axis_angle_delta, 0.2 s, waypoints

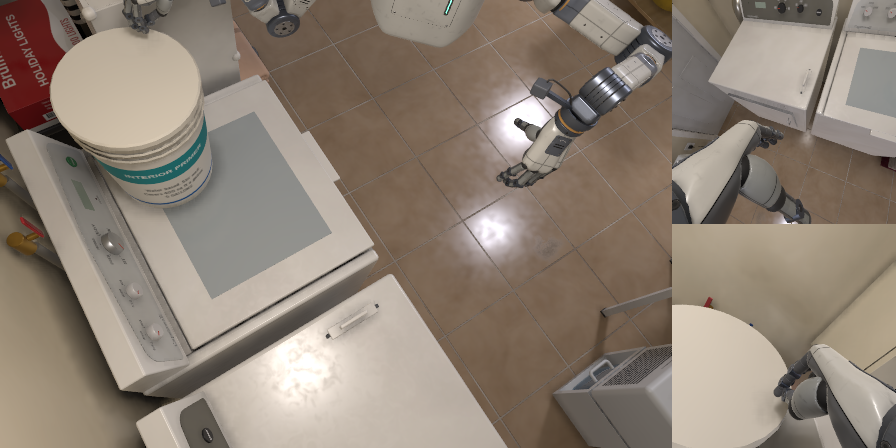R 300 -552 1346, 21 -32 -92, 51 -77 39, 0, tips 10 50 119, 19 45 122, 10 55 127, -12 51 122, -27 53 110. L 362 241 1336, -44 -26 -86, -89 -2 46, 96, tips 15 12 123, 21 -106 124, 4 -106 125, -13 -107 122, -28 -104 102. Camera 940 -80 2167, -37 1 -93, -23 97 10

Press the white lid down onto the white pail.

right position: -0.6 2.1 -1.6; rotation: 0.36 0.18 0.91 0.8; thumb: 0.7 1.9 -1.0; index: 0.1 -1.1 -0.5; middle: -0.5 -1.3 -0.6; ring: 0.0 0.0 0.0; little: 0.0 0.0 0.0
left position: 0.0 0.0 0.0
